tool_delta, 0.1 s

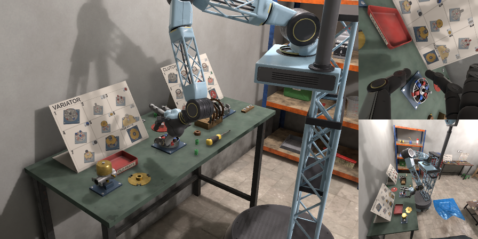R -91 708 1398, -61 62 49, -9 -67 74, 34, tips 0 -30 176, 30 122 159, 0 28 179, -30 124 157. Camera 832, 0 42 91, 100 0 0

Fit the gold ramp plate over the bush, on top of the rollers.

R502500500515507483499t500500500i500503497m500500500r500500500
